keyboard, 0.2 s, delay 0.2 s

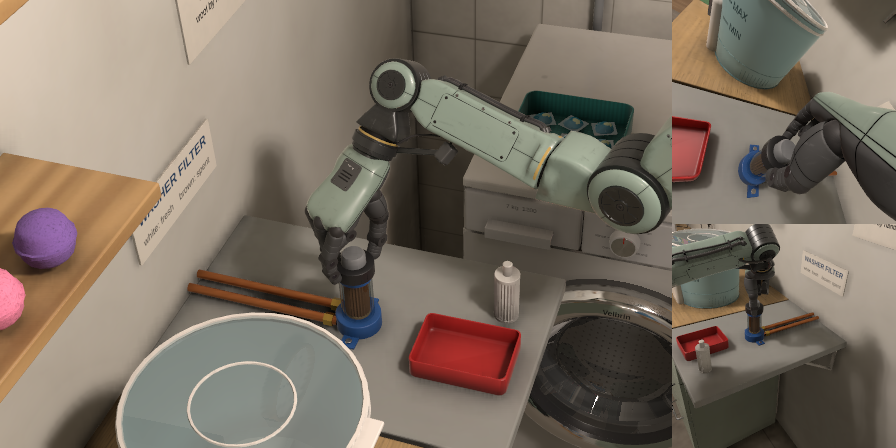R -61 1073 1176, 0 100 1, -75 0 -66, 34, tips 20 19 148, 19 91 150, 8 54 76, -13 51 67. Base. Camera 1198, -5 65 76, 100 8 0

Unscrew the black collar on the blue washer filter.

> d1 q13 x15
